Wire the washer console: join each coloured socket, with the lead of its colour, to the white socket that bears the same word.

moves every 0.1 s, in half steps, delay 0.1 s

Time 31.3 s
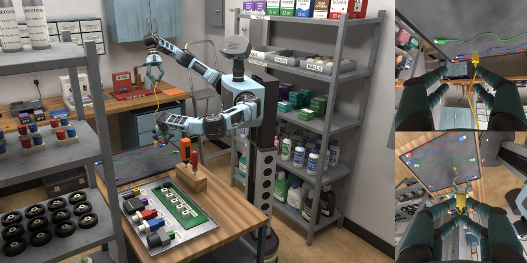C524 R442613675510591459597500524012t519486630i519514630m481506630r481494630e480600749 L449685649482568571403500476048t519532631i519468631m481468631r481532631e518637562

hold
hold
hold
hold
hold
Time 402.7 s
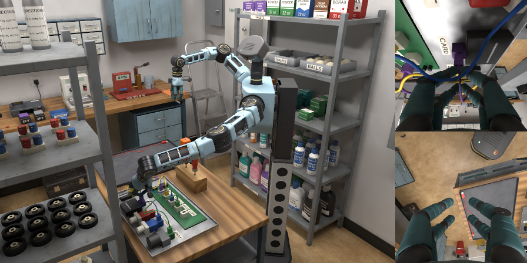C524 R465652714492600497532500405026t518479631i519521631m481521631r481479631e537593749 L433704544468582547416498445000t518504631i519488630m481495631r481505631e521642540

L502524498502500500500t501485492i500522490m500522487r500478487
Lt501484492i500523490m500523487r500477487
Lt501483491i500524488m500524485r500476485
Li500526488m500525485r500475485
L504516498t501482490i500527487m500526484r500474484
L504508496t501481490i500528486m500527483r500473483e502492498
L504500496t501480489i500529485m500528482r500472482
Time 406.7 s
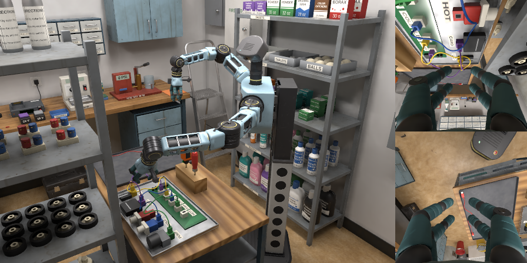C524 R465652713492600497532500405026t518479631i519521631m481521631r481479631e537594750 L442677530467582548416499445033t518525631i519476631m481476631r481524631e531632533

L520422540498510498500
L518446576498516498500
L516468606496520498500
L516482622496522500500
L516488632498522500500
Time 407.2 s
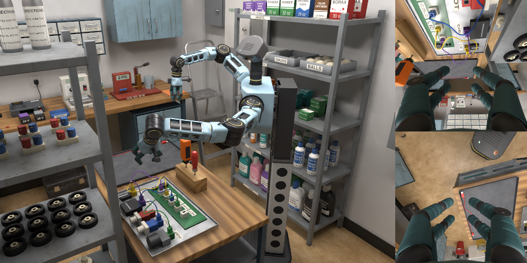C524 R464652713492600497532500405026t518479631i519521631m481521631r481479631e537594750 L446658539472583549412499452040t518528631i519472631m481472631r481528631e534629532

L518490634498522498500
L516490634498522498500e488494508
L516490634498524498500e478488512
L516490634498524498500
L516490634498524498500
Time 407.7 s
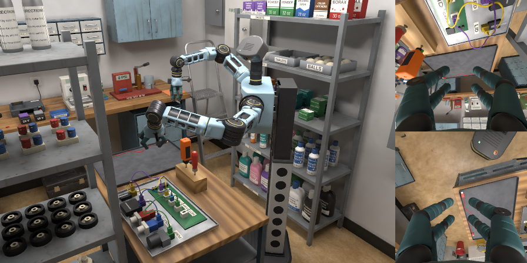C524 R464653713492600497532500405026t518479631i519521631m481521631r481479631e537594750 L449656568481585550405498468040t518528631i519472631m481472631r481528631e533629532

L518492634498524498500
L516492634498522500500
L516490634498522500500
L516490634498522500500
L518490634498524498500
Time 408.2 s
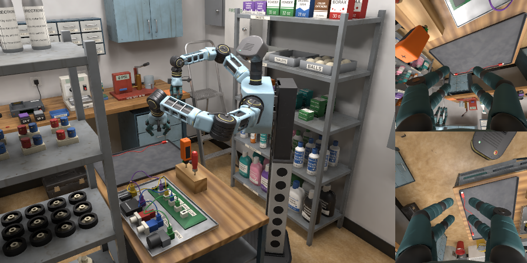C524 R464653713492600497532500405026t518479631i519521631m481521631r481479631e537594750 L452654597491586550401498485040t518528631i519472631m481472631r481528631e524626538

L518490632498522498500e438478558
L518490632496522498500e438476566
L516490630496522500500e440478572
L516490626498522500500e442482578
L514490616498520500500e450484578
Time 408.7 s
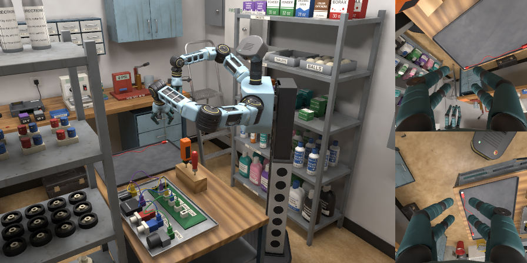C524 R464653713492600497532500405026t518479631i519521631m481521631r481479631e537593750 L455652627501588548400500503040t518528631i519472631m481472631r481528631e510622551

L512492592498516500500e462490566
L510494564500510500500e474490550
L508496534e486494528
L506498514
hold
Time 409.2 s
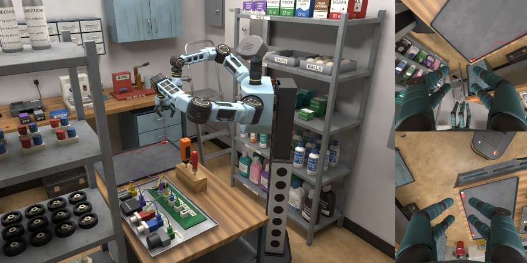C524 R464653714492600497532500405026t518479631i519521631m481521631r481479631e538594750 L457651646507589546401500514040t518528631i519472631m481472631r481528631e502619564

hold
hold
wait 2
L502500498
R502500498 L502500496
hold
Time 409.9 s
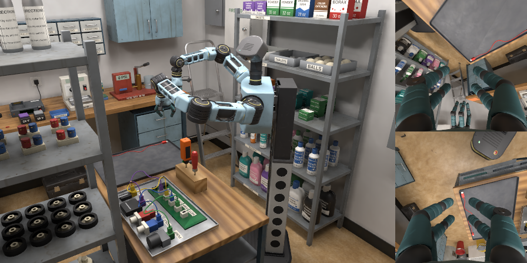C524 R464653713492600497532500405026t518479631i519521631m481521631r481479631e538594750 L457651646507588547401500514040t518528631i519472631m481472631r481528631e502619564

hold
hold
hold
B502498505
B509490518
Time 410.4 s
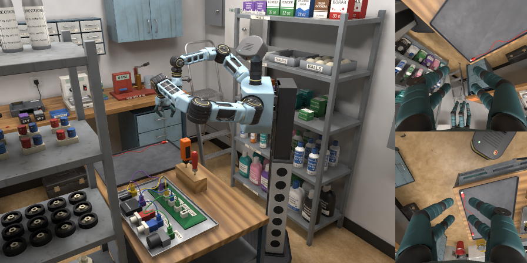C524 R464653713492600497532500405026t518479631i519521631m481521631r481479631e537594750 L457651646507588547401500514040t518528631i519472631m481472631r481528631e502619564

B518480536
B526472551
B529469558
B528470556
B523476546
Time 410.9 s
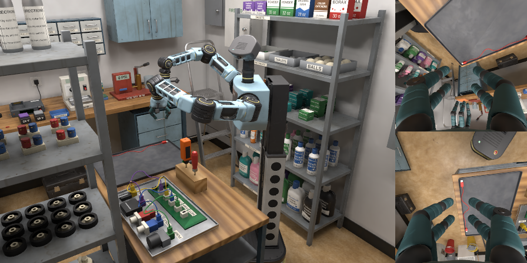C524 R445653707493600496546499411026t518479631i519521631m481521631r481479631e515594753 L449651639499588547400500498040t518528631i519472631m481472631r481528631e506619565

B515485530
hold
hold
hold
hold
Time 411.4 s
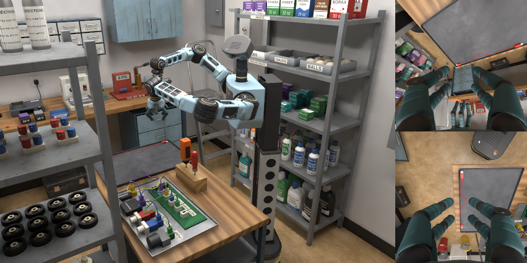C524 R438652701493600495553500415026t518479631i519521631m481521631r481479631e500593754 L447651634495588547400500490040t518528631i519472631m481472631r481528631e510619564

hold
hold
hold
hold
R506512498e492514504 L508498498t500502500i500498500m500498500r500502500
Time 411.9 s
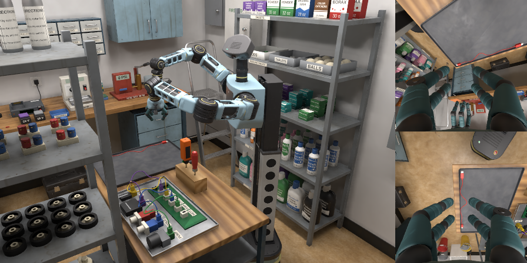C524 R437653702493600495553500415026t518479631i519521631m481521631r481479631e500594754 L446651635496588547400500490040t518528631i519472631m481472631r481528631e509619565

R504532500e484526508 L508498496t500504500i500496500m500496500r500504500
R502564500 L506498496r500504500
R502590500 L506498496
R504608498e474550512
R506616498e472556510
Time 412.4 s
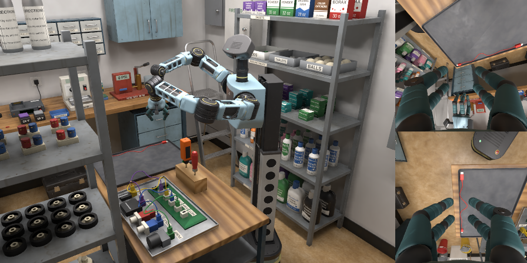C524 R438665701493600496553500415026t518479631i519521631m481521631r481479631e498598756 L447651634496588547400500490048t518532631i519469631m481469631r481531631e510619564

R506622496e472558504
R506622496e472562502
R506616498e474560498
R504606498e478550494
R504586500500500502500e482538490
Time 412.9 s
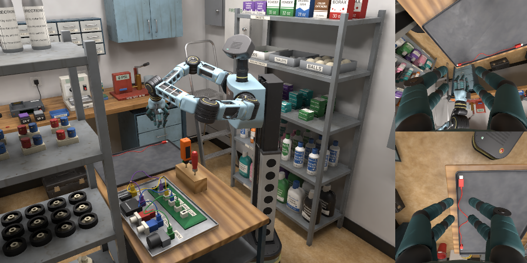C524 R438692701493600496553500415026t518479631i519521631m481521631r481479631e492611757 L447651634496588547400500490048t518532631i519468631m481469631r481532631e510619564

R504568500e486532492
R504544500e490528496
R502528500e494524500
R502512500e496520502
R502504500e498518504
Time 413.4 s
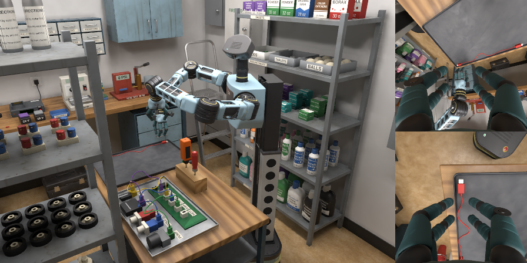C524 R439705700493600496553500415026t518479631i519521631m481521631r481479631e489619756 L447651634496588547400500490048t518532631i519468631m481469631r481532631e510619564

Re498508500
hold
hold
hold
R500506496496498506500
R498514488492496514500
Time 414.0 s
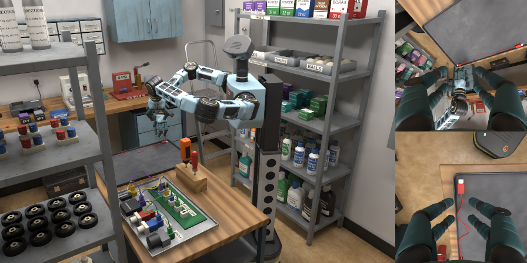C524 R439705700492600495553500415026t518479631i519521631m481521631r481479631e489620757 L447651634496588547400500490048t518532631i519468631m481469631r481532631e510619564

R496526480486494522500
R496532474482494528500
R496534474482494528500e506530520
R498532478484494522500e504540518
R500530486490496514500
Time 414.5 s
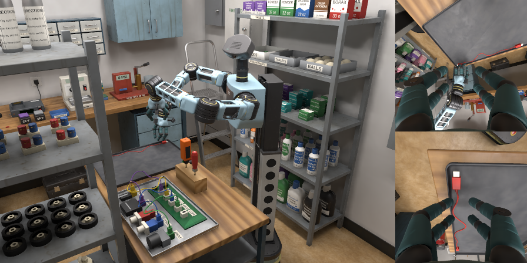C524 R437710696479597487556500417026t518479631i519521631m481521631r481479631e489623759 L447651634496588547400500490048t518532631i519468631m481469631r481532631e510619564

R500526494
R502522498
R502518498
R506514494
R508510488
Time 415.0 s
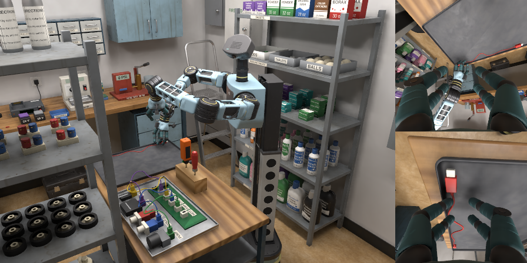C524 R436716694472594481557500418026t518479631i519521631m481521631r481479631e489628760 L447651634496588547400500490048t518532631i519468631m481469631r481532631e510619564

R510506478
R512504472
R516502466
R516500464
R516496464
